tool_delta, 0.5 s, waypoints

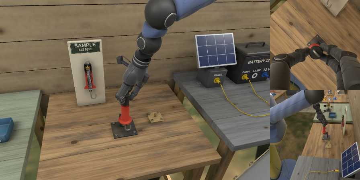R -23 466 637, -28 94 18, 54 0 84, 23, tips 0 -24 176, 15 22 178, -15 22 178. Base. Camera 678, 2 56 83, 100 -3 0

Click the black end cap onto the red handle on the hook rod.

R497500508501500500485t500520492i500486495m500483494 B500500500
